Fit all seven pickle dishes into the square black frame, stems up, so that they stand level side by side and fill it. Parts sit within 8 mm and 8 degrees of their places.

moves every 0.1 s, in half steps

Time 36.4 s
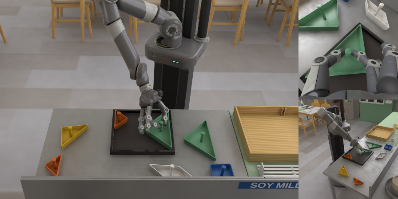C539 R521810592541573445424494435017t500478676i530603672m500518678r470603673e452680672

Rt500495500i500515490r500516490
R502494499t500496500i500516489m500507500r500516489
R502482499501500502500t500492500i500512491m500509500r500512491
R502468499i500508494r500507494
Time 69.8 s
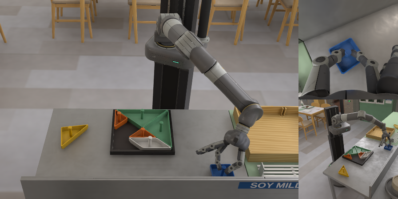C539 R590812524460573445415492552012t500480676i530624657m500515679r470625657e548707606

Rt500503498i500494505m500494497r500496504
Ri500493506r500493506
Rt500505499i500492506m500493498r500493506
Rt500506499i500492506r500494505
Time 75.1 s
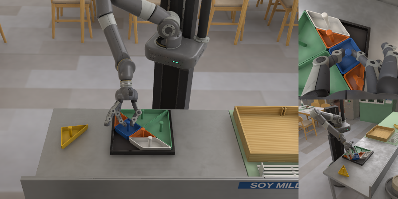C539 R481809591507573432402492480010t500481676i530603672m500515678r470604671e446684695

hold
R500500500
hold
hold
R500500500499500498500t500502499m500496499
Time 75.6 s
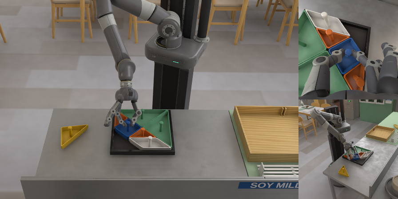C539 R481809591507573433402492480010t500481676i530603672m500515678r470604671e446684695

R500500500497500499500t500501500m500499500
Rt500498500m500502500
Rt500497500m500503500
Rt500496500m500504500
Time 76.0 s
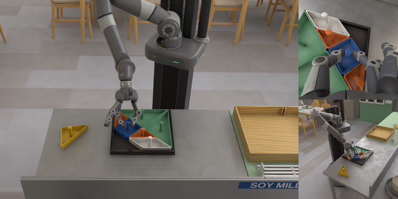C539 R481809591508573432402492480014t500479676i530603672m500517679r470604671e445685696

Rt500492500i500506497m500509500r500506497
Rt500494500i500513492r500512492
Ri500515490r500514491
R500496500t500497500i500513490m500504500r500513491
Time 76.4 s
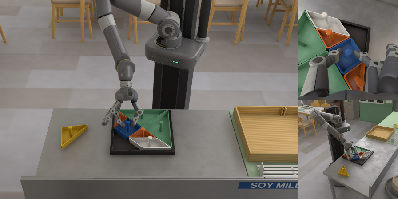C539 R481809591508573432402492480028t500473676i530614665m500525679r470614665e445685696

R500482500502500499500t500493500i500509493m500507500r500509493
R500466500i500506495r500506495
R498450501503502501500
R488442498501508502500i500501499
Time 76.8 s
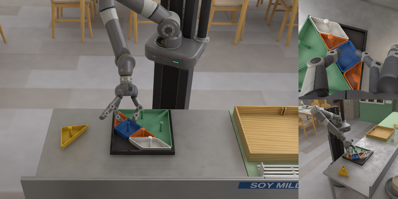C539 R481801591506574433402492482041t500467676i530622659m500531679r470624657e450677697

R472442496500518500500i500503498r500501499
R454454493499528498500
R437474490500538500500i500502498
R428490489500544500500
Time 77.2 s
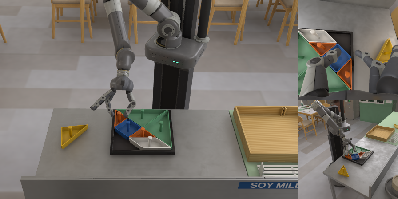C539 R469792589491574433400492506042t500466676i530625657m500532679r470625657e459666697

R425498488500546500500e507492471
R424500489499546503500
R425502488499548503500
R425504488501548502500
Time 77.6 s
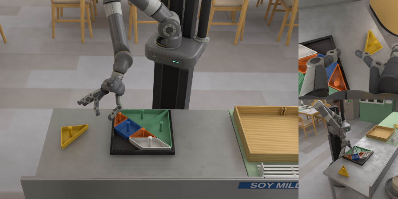C539 R452793587468573440409493540042t500466676i530625657m500532679r470625657e460665690

R425506486501548502500
R423510487501548502500
R423514487501548502500
R423518487501548502500e496526443
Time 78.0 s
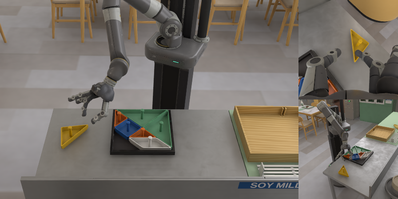C539 R434795585448573455429493570042t500466676i530625657m500532679r470625657e461666678

R425520486500548500500e491532443
R425520486500546500500e495532441
R432518487503542501500e496532445
R448516489503534501500
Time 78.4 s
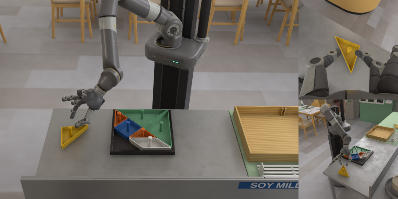C539 R418799582437574475456493589042t500466676i530625657m500532679r470625657e460673666

R467512494501520502500
R484508498501510502500
hold
hold
